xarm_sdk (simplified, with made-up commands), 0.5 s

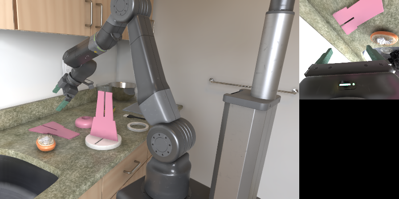R 681 53 189, 57 31 -76, -82 29 -50, 110. Base. Camera -293 540 479, 62 -74 -25, -75 -66 8
arm.set_servo_cartesian([681.5, 53.2, 188.8, -147.0, 24.6, -94.2])
arm.set_gripper_position(850)
base.move(0.0, 0.0, 0.0)

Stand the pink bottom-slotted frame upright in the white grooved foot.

arm.set_servo_cartesian([713.7, 41.7, 138.5, -162.0, 33.5, -128.5])
base.move(0.1, -0.1, 0.0)
